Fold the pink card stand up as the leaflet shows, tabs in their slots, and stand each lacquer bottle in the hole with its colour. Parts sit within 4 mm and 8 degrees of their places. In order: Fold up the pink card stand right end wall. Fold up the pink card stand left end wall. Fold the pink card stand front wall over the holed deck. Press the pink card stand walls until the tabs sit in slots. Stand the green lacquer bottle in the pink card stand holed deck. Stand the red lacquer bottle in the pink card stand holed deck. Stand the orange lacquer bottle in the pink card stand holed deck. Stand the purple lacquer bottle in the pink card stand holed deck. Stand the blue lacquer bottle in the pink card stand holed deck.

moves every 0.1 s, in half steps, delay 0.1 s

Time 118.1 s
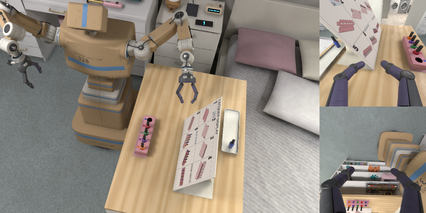C556 R354815499526597497516498599089t500447646i500552647e316754555 L560825481506550413400500493037t500527646i500473647e547786597

L605500515500480500500
L607502501499484498500
L607502490499490498500
L608502479
L605502469
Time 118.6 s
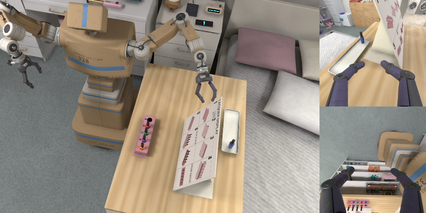C556 R354815499526597497516498599089t500447646i500552647e316755555 L588826483520550416403500476037t500527646i500473647e550787594

L598502454
L588500439499500498500e537494402
L573498422499502498500e531486385
L557500408e524492375
L534502397499502498500e515502375
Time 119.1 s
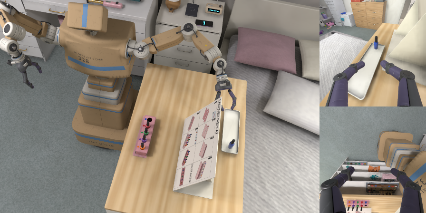C556 R354815499526597497516499599089t500447646i500552647e316754555 L613827470519550416403499477037t500527646i500473647e559786572

L516500392e506508379
L500500395e498514392
L489500401497500499500
L485500414
L484500435
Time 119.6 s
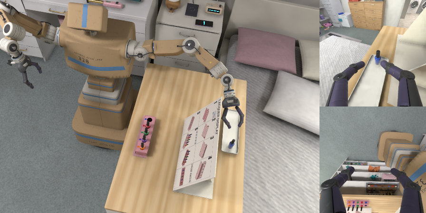C556 R354815499525597497516499599089t500447646i500552647e316755555 L617828444518551416402500479037t500527646i500473647e560788543

L486498458
L490498476
L492496488
hold
hold
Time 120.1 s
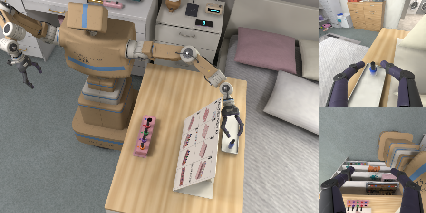C556 R354815499526597497516499599089t500447646i500552647e316755555 L615829433518550415402500479037t500527646i500473647e558791532

L497496504
hold
hold
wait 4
L495494504
hold
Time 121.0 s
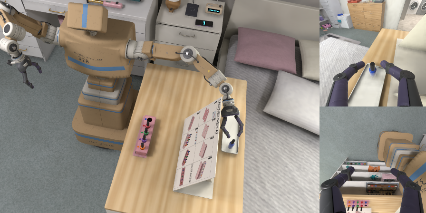C556 R354815499526597497516498599089t500447646i500552647e316755555 L615829432518550415402500479037t500527646i500473647e558791532

hold
hold
L499508498t500495500i500505500
L500520491
L500530487t500495500i500505500
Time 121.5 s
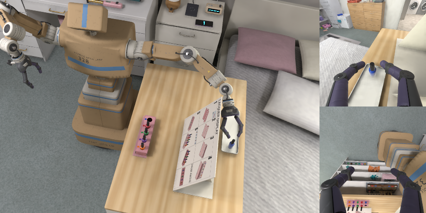C556 R354815499526597497516498599089t500447646i500552647e316755555 L615830432518550415402500479033t500524646i500475647e558792532

L498532487t500495500i500505500
L499528494t500495500i500505500
L501520497t500495500i500505500
Lt500495500i500505500
L497500504t500495500i500505500
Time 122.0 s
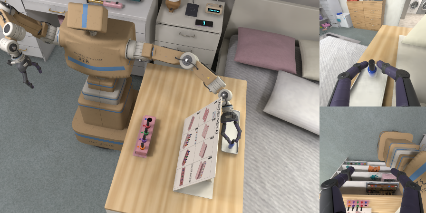C556 R354815499526597497516498599089t500447646i500552647e316755555 L616838429518550415402500479018t500517646i500482647e558797527

Lt500495500i500505500
Lt500498500i500501500
Lt500496498i500507497
Lt500492496i500514494
Lt500489495i500519492
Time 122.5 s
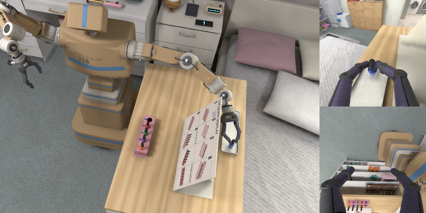C556 R354815499526597497516498599089t500447646i500552647e316755555 L616838429518550415402500479011t500513646i500485647e558798527

hold
hold
L499470521t500489495
L505448542
L511446568e508454554
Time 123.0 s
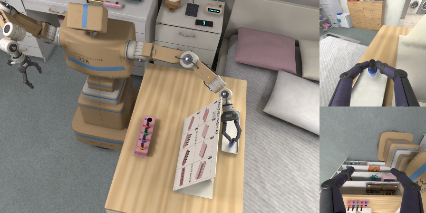C556 R354815499526597497516498599089t500447646i500552647e316755555 L616835431518550415402500479009t500512645i500487646e558797528

L515462586
L518478600
L517488607502498499500
L505490611
L486490612
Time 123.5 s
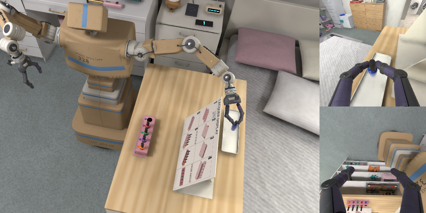C556 R354815499526597497516498599089t500447646i500552647e316754555 L620828454520549415403500478009t500512645i500487646e560786547

L460490604501498502500
L437492591501498502500
L417490576503498501500
L405490560503498501500
L400490546
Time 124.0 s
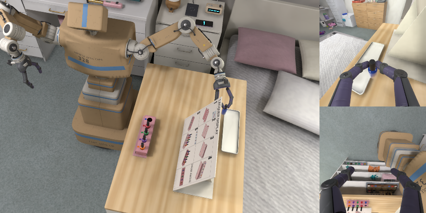C556 R354815499526597497516498599089t500447646i500552647e316754555 L607827477522550416403500475009t500512645i500487646e553773571

L400490538500500500500e455476562
L404490527500504500500e479536595
L396492520501506502500e503592610
L395490513501512502500e512602583
L392490502502516499500e509572547
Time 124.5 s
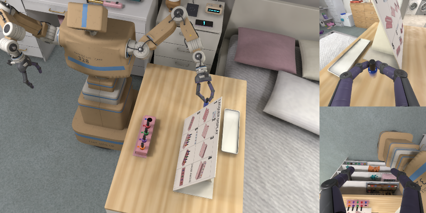C556 R354815499526597497516498599089t500447646i500552647e316754555 L581826484520549415403499476009t500512645i500487646e545775592

L392492488502522499500e511542513
L394494474502528499500e524542490
L400494464503534501500e541552471
L404494453501538502500e546540453
L402496450500538500500e542520440
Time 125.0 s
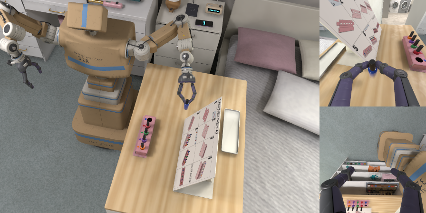C556 R354815499526597497516498599089t500447646i500552647e316754555 L554825478501550413400500499009t500512645i500487646e550791596

L400498451500538500500e535506436
L399500458500538500500e529496437
L397500463498538501500e524492435
L395500467498536501500
L395502471500534500500
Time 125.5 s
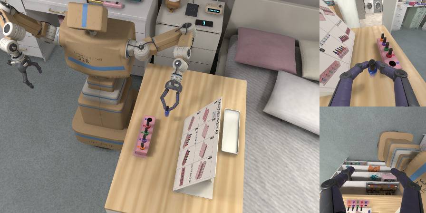C556 R354815499525597497516498599089t500447646i500552647e316754555 L528826467472550418405500532009t500512645i500487646e558793581

L402502477500530500500
L429500486498524501500
L453500494498516501500
L472498498
L487498500
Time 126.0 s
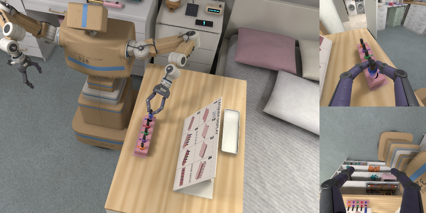C556 R354815499525597497516498599089t500447646i500552647e316754555 L508827462456550426414500551009t500512645i500487646e563794566

L494496501
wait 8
L499498503
hold
hold
hold
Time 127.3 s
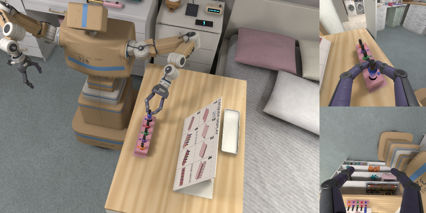C556 R354815499526597497516498599089t500447646i500552647e316754555 L507827462456550425414500551009t500512645i500487646e563795564

L498500501
L500504500
L501506502
L499506503
L497510504
L497512504
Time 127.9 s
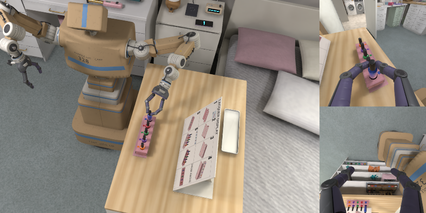C556 R354815499526597497516498599089t500447646i500552647e316754555 L507829462456550425414500551009t500512645i500487646e563795564

L499508503
hold
hold
hold
L499508503
L499522503
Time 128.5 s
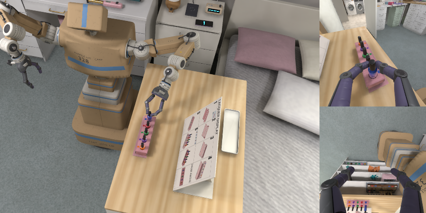C556 R354815499526597497516498599089t500447646i500552647e316754555 L507831462456550425414500551009t500512645i500487646e563795565

L499528503
L499526503
L499522503
L499514503
hold
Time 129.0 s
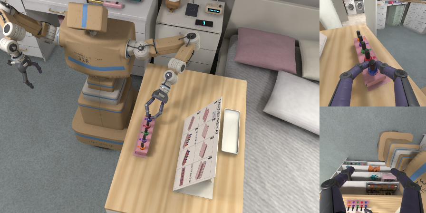C556 R354815499526597497516498599089t500447646i500552647e316754555 L507838462456550426414500551009t500512645i500487646e563796564

L499500503
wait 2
L498496501t500492497i500513495
L499494503t500497499i500505499
L500486504t500501500i500499500
L501474506t500503500i500497500
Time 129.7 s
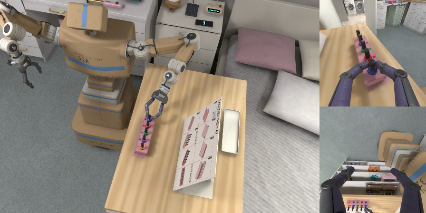C556 R354815499526597497516498599089t500447646i500552647e316754555 L507839462456550426414500551010t500513646i500486647e563796564

L503454510t500505500i500495500
L503436512502500499500t500514500i500487500e497494508
L507426510509498496500t500512500i500490500e500498487
L507426505517496489500t500507500
L512424501522494487500e498470436
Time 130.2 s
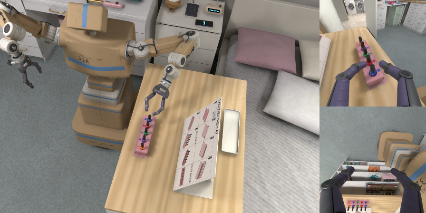C556 R354815499526597497516498599089t500447646i500552647e316755555 L509827463457552426414500551033t500526646i500475647e563795566

L520426499525492488500e483436446
L526428498525492488500
L517448498520494490500
L504472500
hold
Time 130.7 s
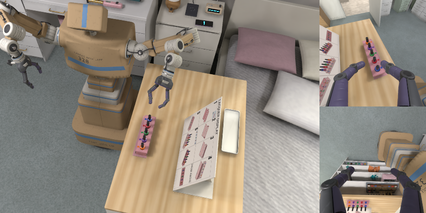C556 R354815499525597497516499599089t500447646i500552647e316754555 L514811463467570437411500545037t500527646i500473647e558779556

hold
hold
hold
hold
hold
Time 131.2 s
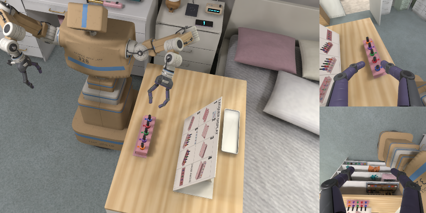C556 R354815499526597497516498599089t500447646i500552647e316755555 L514810463468571437411500545037t500527646i500473647e557778556

hold
hold
hold
hold
hold
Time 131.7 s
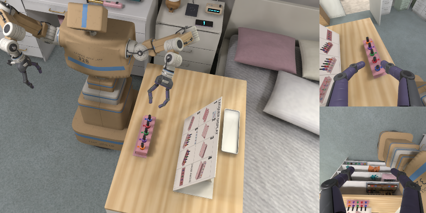C556 R354815499526597497516498599089t500447646i500552647e316755555 L514810463468571437411500545037t500527646i500473647e557778556

done
